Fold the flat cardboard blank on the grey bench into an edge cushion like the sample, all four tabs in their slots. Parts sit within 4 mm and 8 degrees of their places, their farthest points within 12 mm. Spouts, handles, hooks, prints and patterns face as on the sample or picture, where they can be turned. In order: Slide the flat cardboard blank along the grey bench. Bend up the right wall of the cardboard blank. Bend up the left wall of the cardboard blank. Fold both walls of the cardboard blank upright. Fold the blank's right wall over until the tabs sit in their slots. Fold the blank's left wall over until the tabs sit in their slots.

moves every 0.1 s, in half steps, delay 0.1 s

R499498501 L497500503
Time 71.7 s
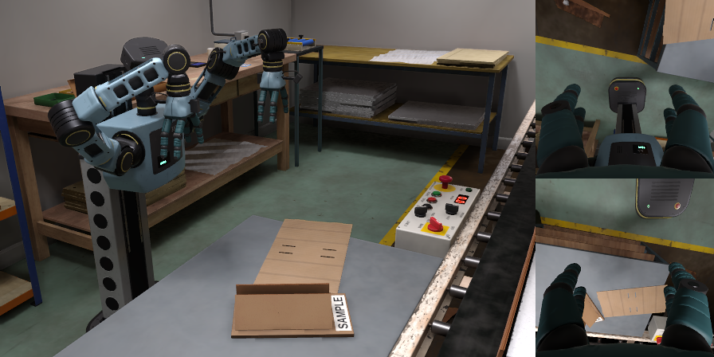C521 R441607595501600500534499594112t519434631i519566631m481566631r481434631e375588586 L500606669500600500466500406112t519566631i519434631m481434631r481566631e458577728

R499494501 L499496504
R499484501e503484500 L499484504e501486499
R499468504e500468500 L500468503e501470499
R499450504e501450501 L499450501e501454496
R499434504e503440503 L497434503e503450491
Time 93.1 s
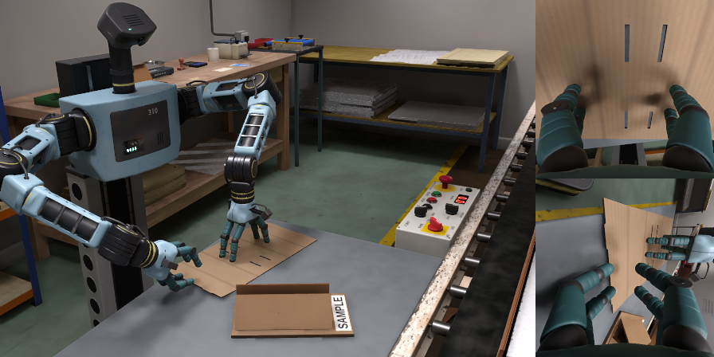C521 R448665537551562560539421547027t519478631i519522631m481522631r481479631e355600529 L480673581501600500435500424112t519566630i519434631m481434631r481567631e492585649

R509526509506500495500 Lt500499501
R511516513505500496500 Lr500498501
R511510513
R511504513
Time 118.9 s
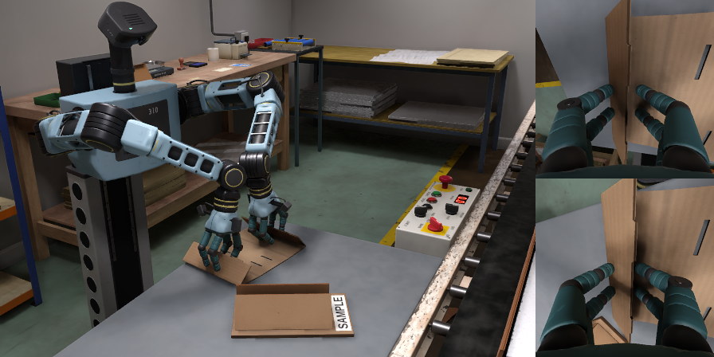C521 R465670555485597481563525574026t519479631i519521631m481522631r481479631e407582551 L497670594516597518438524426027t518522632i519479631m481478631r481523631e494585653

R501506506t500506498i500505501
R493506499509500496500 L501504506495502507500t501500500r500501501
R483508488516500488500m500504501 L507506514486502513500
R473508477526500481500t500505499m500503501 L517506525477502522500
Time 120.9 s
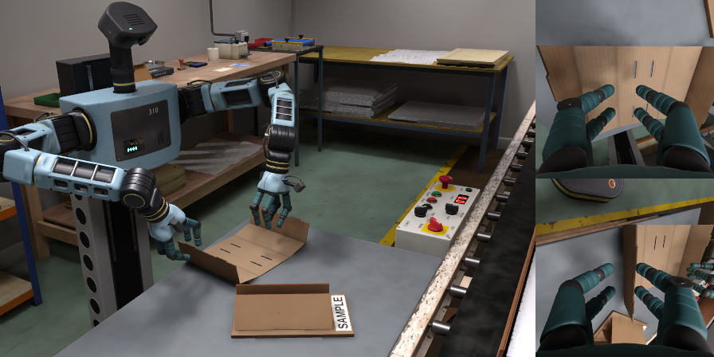C521 R447654546536584541555446564027t519479631i519522631m481522631r481478631e353590530 L495657580482597481437474427027t518522631i519479631m481479631r481522631e501586667

R483514497508498494500 L481580476491498504500
L488564488
L494548496
R496502502 L498530501
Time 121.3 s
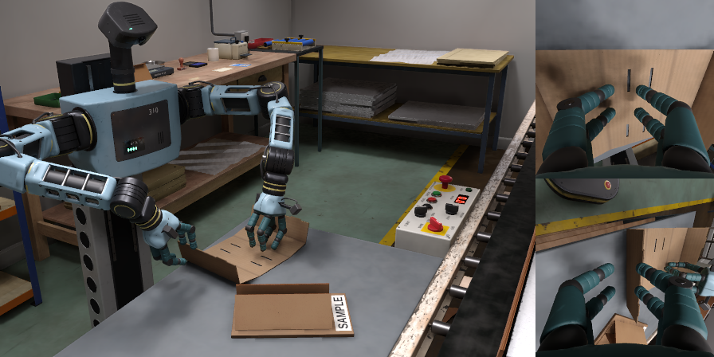C521 R444656545538581545552441562027t519479631i519522631m481522631r481478631e350593530 L492670576480595477438470427027t518522631i519479631m481479631r481522631e500594662

hold
Li500498501m500498501
hold
Li500496502m500495502
Li500495502m500494502
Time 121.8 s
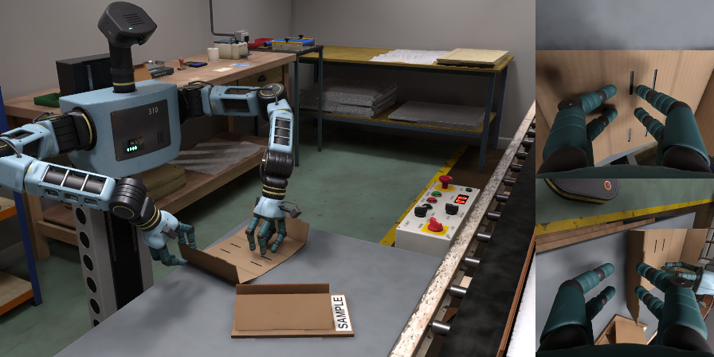C521 R444657545538581545552441562027t519479631i519522631m481522631r481478631e350593530 L492671576481595477438470427024t518522631i519482630m481482630r481522631e500595662

Li500494502m500493502
Li500493503
Li500492503m500492503
Li500492503m500491503
Li500491503m500491503
R503512501498500501500 Lm500490503
R503528501496500502500 Li500491503
R506542504498500501500 Li500491503m500490503
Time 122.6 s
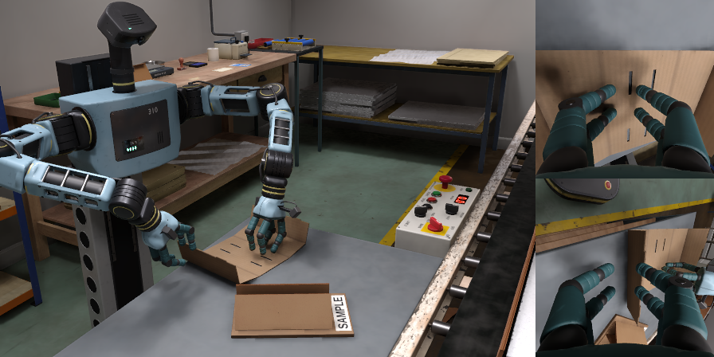C521 R444657545538581544552442562027t519479631i519522631m481522631r481478631e350593530 L492671575481595476438470427025t518522631i519481631m481481631r481522631e500595661

R509546509504500498500 Li500490503m500489503
R512538516506500495500 Li500490502
R516526519510500493500
R518510523511500490500 Li500489502m500488502
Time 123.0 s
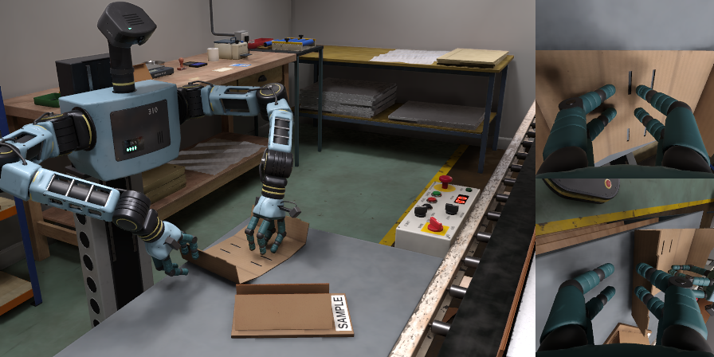C521 R445664547539580546552440561027t519479631i519522631m481522631r481478631e352595530 L492671575481595476438470427026t518522631i519480631m481480631r481522631e500595661

R519500524514500489500
R521490525517500485500
R521486525521502483500 Li500489502m500488502
R522486527523500480500 Li500489502m500488502
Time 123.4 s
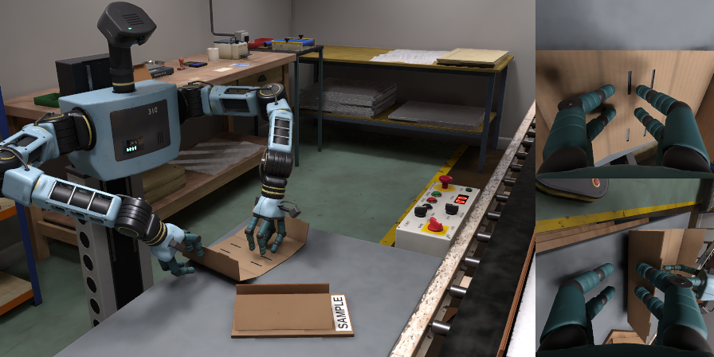C521 R448664550544574552547432556027t519479631i519522631m481521631r481478631e353598529 L492671575481595476438470427026t518522631i519480631m481480631r481522631e500595661

R526490530527500478500 Lm500487502
R527492533523500480500 Li500489502
R528494535517500485500
R529494537511502490500m500501501 Li500489502
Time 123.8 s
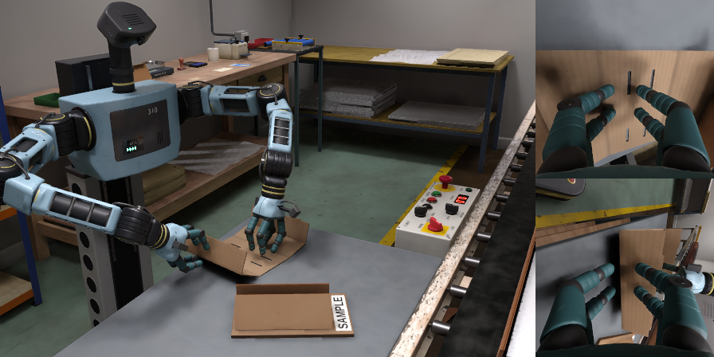C521 R452662555551561561539421547026t519479631i519521631m481521631r481478631e353602529 L492671575481595476438470427027t518522631i519479631m481479631r481522631e500595661

R529494537 Lm500487503
R531494536m500502501
R531496536500500500500e530494499
R530500534495500503500e535488499 Li500488503
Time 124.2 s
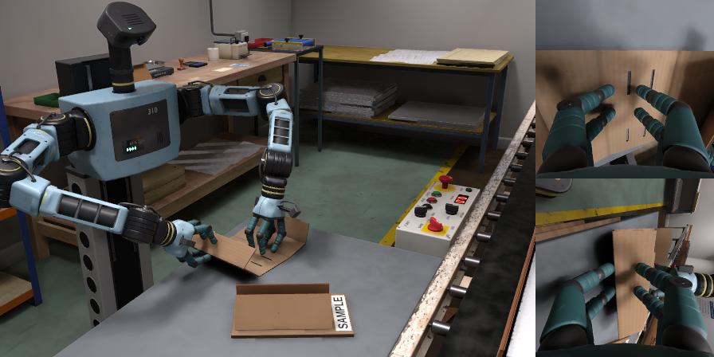C521 R456661560553557562537418543027t519479631i519521631m481520631r481478631e355604529 L492671575481595476438470427027t518522631i519479631m481479631r481522631e500595661

R531504536492500506500m500502501e539482499
R527506533485500514500m500502501
R527508532478500519500
R523508529470500526500m500502500 L501514506
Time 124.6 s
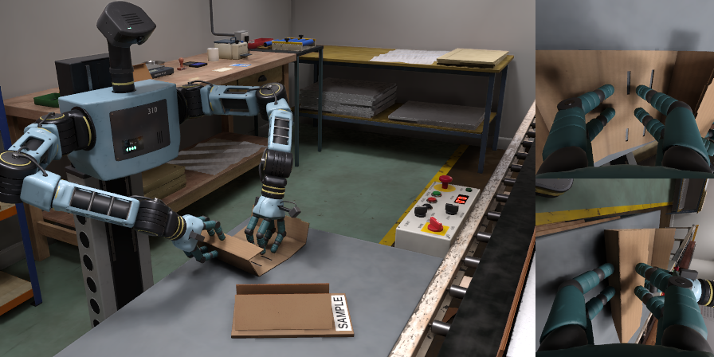C521 R461661565551562560540421547027t519479631i519522631m481522631r481478631e361601529 L492670575481595476438470427027t518522631i519478631m481479631r481522631e500595661

R520508523465500528500
R518506523462500532500 Li500488502
R516506519462500532500 Lm500487503
R516506519462500532500i500499500m500499500
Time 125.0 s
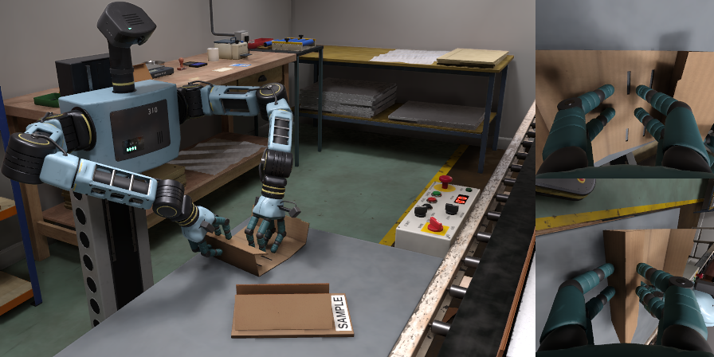C521 R464662568541578548550437559028t519479631i519522631m481523631r481478631e371592530 L492670575481595476438470427027t518522631i519479631m481479631r481522631e500595661

R515506517462500532500
R515508517462500532500
R517508516461500530500m500498500
R517512516463500529500i500498500
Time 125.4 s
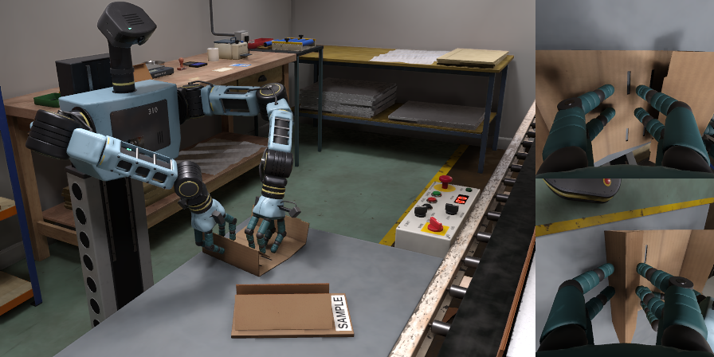C521 R466663571526591532559459570028t519479631i519522631m481523631r481478631e383581536 L492670575481595476438470427027t518522631i519479631m481479631r481522631e500595661

R516514514463500529500 Lm500486502
R513516514467500527500r500501500
R512516512471500523500
R510518511479500517500
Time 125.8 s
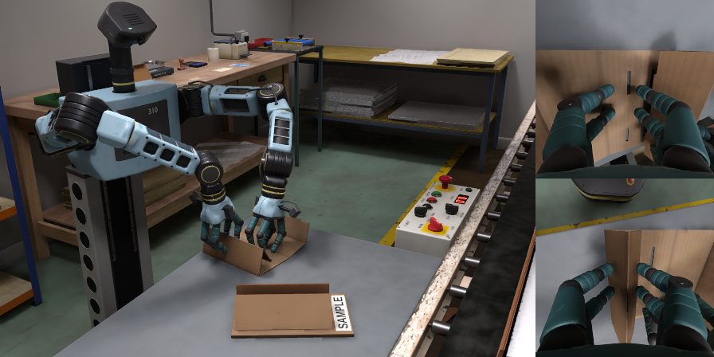C521 R468665573512598514563481575027t519479631i519522631m481522631r481478631e396575545 L492670575481595476438469428027t518522631i519479631m481479631r481522631e500595661

R509518509i500498500m500498499
R505518506492500506500t500499501
R504518505
R503518501i500497500r500500501
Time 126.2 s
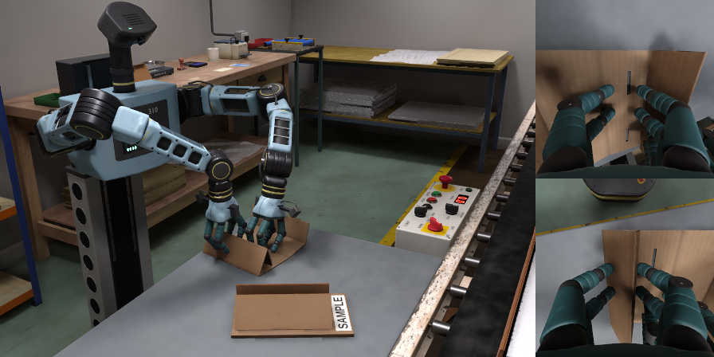C521 R469667574506600507564491576029t519478631i519523631m481523631r481479630e402574551 L492670575481595476438469428027t518522631i519478631m481479631r481522631e500595661

R500520500
R499518498i500496499m500496499
Ri500495499
R499518498502500499500r500499502
Rm500495499
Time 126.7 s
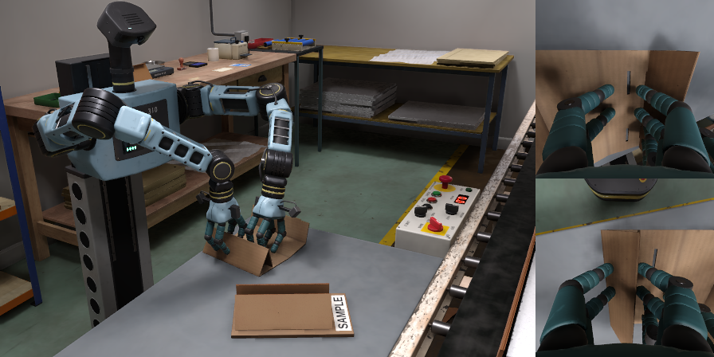C521 R469668575506600506564492576029t519478631i519523632m481523631r481479630e404574551 L492670575481595476438469428028t518522631i519478631m481479631r481522631e500595661

Ri500494498 Li500488501
Lm500485502
R498516496t500504499i500491497m500493498r500503500
R497516495t500507498i500489497m500490497r500507498 Li500489502
R495516494t500506498
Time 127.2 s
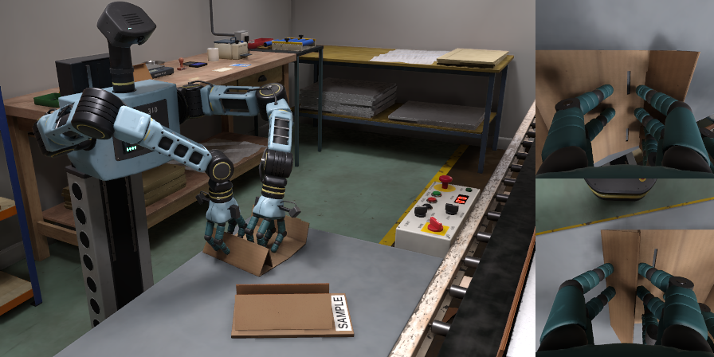C521 R469668574506600506564492576028t519479631i519523631m481523631r481480630e403574551 L492670575481595476438469428029t518522631i519477631m481479631r481522631e500595661

R494514492m500491498 Li500490502
R495514494
hold
Rt500503500i500490498m500491498r500504501
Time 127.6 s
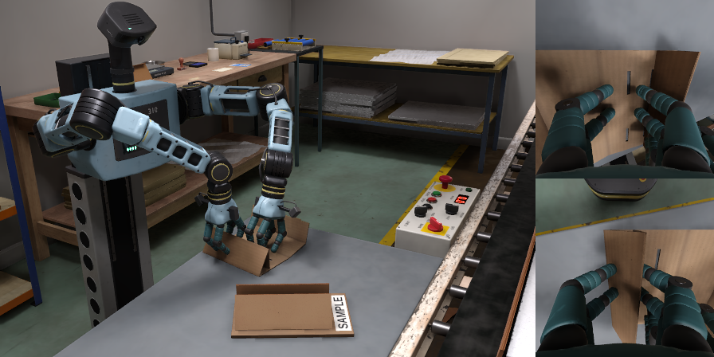C521 R468668574506600506564491576022t519483629i519521631m481521631r481484628e403574551 L492670575481595476438469428028t518522631i519477631m481479631r481522631e500595661

Rt500504500i500488497m500490497r500505500 Li500491503
Rt500504499i500487496m500488496r500506499 Lm500485503
R500514500t500505499i500485495m500487496r500507499
R503516501t500505498i500484494m500485495r500508498
R504518505t500506498i500482494m500484494r500509498
R504520505t500507498i500482493m500483494r500511497 Li500491502
R504518505t500508497i500481493r500513496
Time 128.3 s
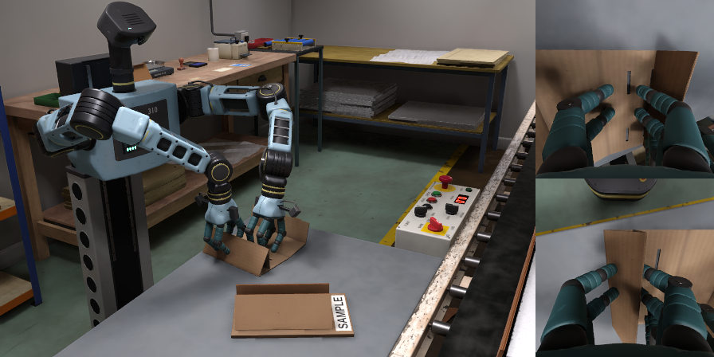C521 R468668574506600506564491576021t519483629i519520631m481520631r481484628e403574551 L492670575481595476438469427028t518522631i519478631m481478631r481522631e500595661

Rt500509497i500481493m500483494r500514496
Li500492502
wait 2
L504502507i500493501m500487502
L506484513e503486512
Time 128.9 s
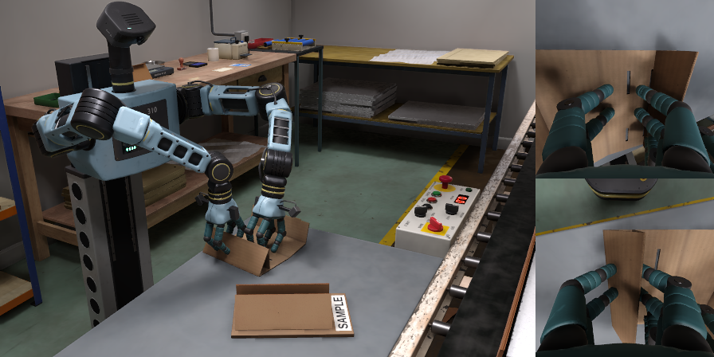C521 R468668574506600506564492576021t519483629i519520631m481519630r481483628e403574551 L492670575481595476438470427029t518522631i519477632m481478631r481522631e500595661

L514460520497500504500e509478527
L523434529494500505500i500498500e513468545
L535420541493500508500i500505499m500504499
L547418555491500509500i500506499m500511498
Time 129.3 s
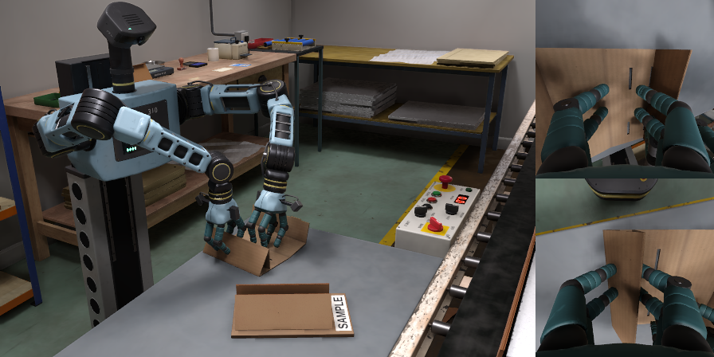C521 R468668574506600506564492576021t519483629i519519631m481519630r481483628e403574551 L493666578480595475439468428034t518522631i519472632m481466633r481522631e501592665

L561428570491500509500i500506499m500511498
L571440581489502510500
L574460588486502513500m500504499
L574482588482502518500
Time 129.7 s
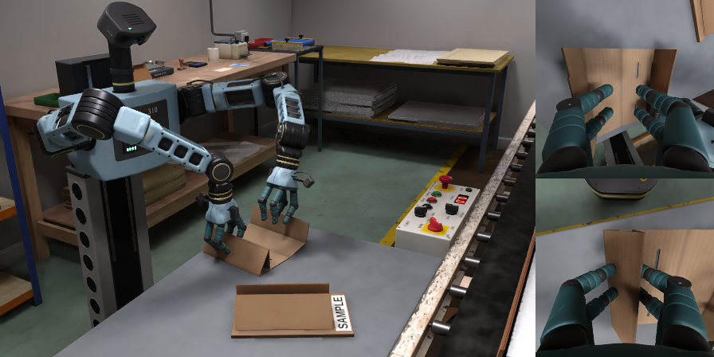C521 R468668574506600506564492576021t519483629i519519631m481519630r481483628e403574551 L502653587476592470440462430028t518522631i519478631m481476632r481522631e504589678

L568508580480500519500
L561528570480500519500
L547540555483500515500
L534544539487500511500
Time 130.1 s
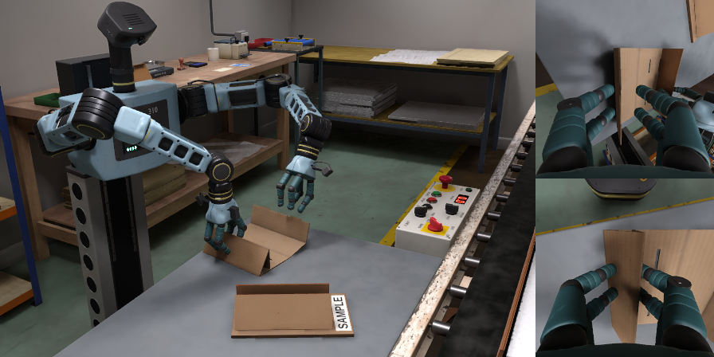C521 R469668574506600506564492576021t519483629i519519631m481519630r481483628e403574551 L512652600467586461444449435028t518522631i519478631m481478631r481522631e505594692

L520532523492500506500
hold
L504508505
hold
